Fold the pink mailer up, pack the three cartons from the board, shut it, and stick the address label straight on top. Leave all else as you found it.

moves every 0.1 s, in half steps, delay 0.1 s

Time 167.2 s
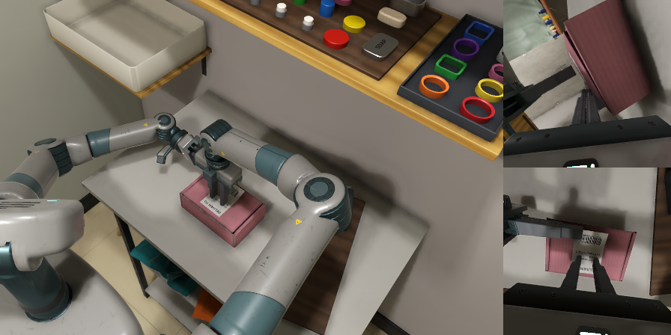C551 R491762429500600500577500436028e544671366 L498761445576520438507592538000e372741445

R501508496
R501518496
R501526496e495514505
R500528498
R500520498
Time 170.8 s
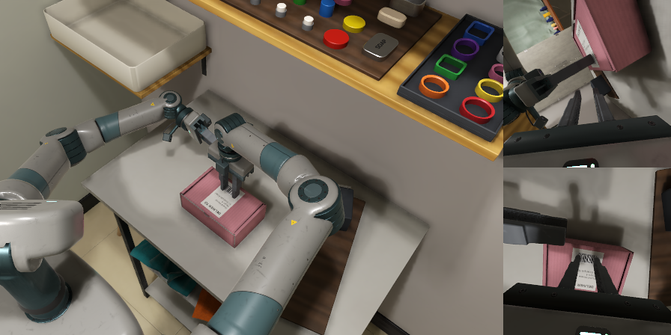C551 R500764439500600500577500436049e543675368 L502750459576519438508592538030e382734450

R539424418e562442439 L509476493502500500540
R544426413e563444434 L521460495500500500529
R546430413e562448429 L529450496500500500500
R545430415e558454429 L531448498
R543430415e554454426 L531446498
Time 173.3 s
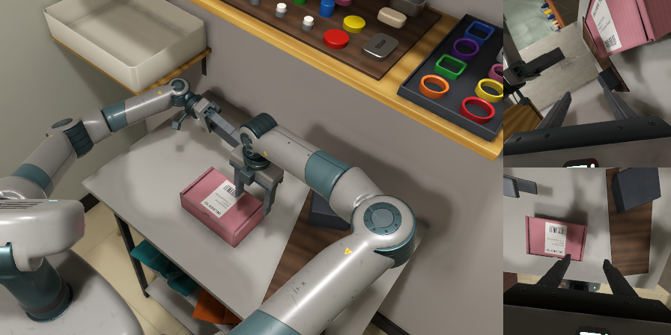C551 R515736410500600500577500436080e564654342 L509736458576520438508592539080e387728453

done
